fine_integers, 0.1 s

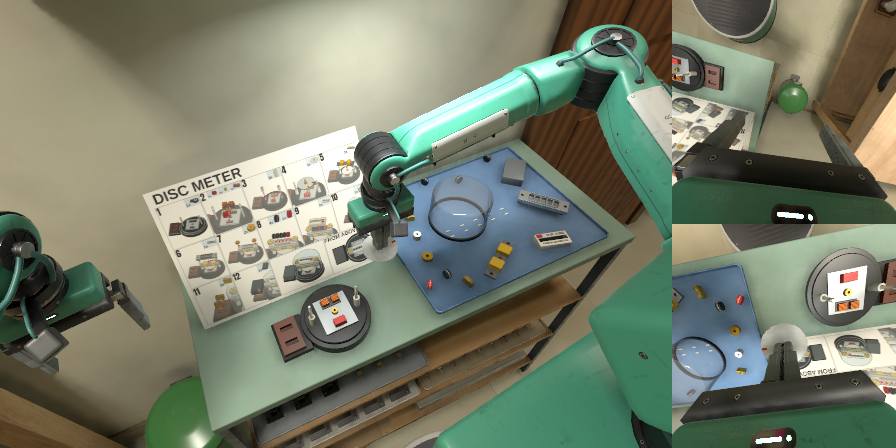R 513 -28 126, 0 0 -100, 8 100 -1, 3. L 478 443 271, -1 -1 -100, 0 100 -1, 110. Base. Camera 109 242 763, 59 -26 -76, -48 -87 -7
51324,-2847,12646,-1201,-31371,77,282,47848,44265,27101,0,-31325,107,11000,0,0,0

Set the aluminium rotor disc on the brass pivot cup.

49689,2330,13700,-1137,-31356,-9,422,47851,44278,27107,-2,-31333,107,11000,-3,1,-1
